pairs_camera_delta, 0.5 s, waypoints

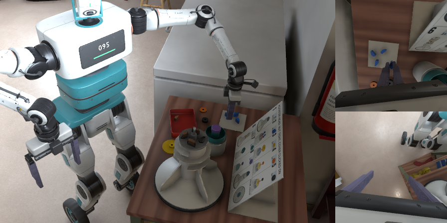R -354 195 1138, -2 75 66, 71 -45 54, 128. L 290 19 1638, -2 76 65, -4 65 -76, 11. Base. Camera 1881, 2 -75 -66

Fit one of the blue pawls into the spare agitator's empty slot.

R: position x=+0 y=+0 z=+0 | L: position x=-53 y=-29 z=-177 rotation rx=+0.5 ry=-18.9 rz=-16.2 grip=-11 | base forward=+0 left=+0 turn_left=+0.0
